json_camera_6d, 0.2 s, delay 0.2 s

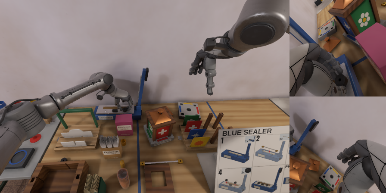R 192 -56 463, 0 76 65, -10 -64 76, 104, tips 9 -10 133, 25 112 135, 7 113 135, -11 113 131. L -124 73 810, 0 76 65, -99 9 -10, 24, tips 15 -32 134, 25 -75 135, 7 -69 136, -10 -43 71. Base. Head -6 40. Camera 668, 0 -76 -65
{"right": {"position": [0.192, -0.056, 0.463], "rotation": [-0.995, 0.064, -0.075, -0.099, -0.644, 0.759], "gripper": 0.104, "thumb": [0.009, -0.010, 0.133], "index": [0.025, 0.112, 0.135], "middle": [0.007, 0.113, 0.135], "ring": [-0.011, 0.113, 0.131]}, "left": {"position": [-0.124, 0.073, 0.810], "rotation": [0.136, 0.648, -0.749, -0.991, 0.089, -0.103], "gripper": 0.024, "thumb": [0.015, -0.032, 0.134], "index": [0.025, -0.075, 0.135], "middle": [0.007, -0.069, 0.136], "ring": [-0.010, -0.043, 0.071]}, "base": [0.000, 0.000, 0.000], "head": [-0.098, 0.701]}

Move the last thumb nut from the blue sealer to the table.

{"right": {"position": [0.190, -0.055, 0.461], "rotation": [-0.995, 0.065, -0.075, -0.099, -0.644, 0.758], "gripper": 0.104, "thumb": [0.009, -0.010, 0.133], "index": [0.025, 0.112, 0.135], "middle": [0.007, 0.113, 0.135], "ring": [-0.011, 0.113, 0.131]}, "left": {"position": [-0.125, 0.075, 0.808], "rotation": [0.748, 0.431, -0.505, -0.664, 0.481, -0.572], "gripper": 0.004, "thumb": [0.017, -0.049, 0.128], "index": [0.024, -0.065, 0.133], "middle": [0.006, -0.059, 0.131], "ring": [-0.010, -0.043, 0.068]}, "base": [0.000, 0.000, 0.000], "head": [-0.098, 0.701]}
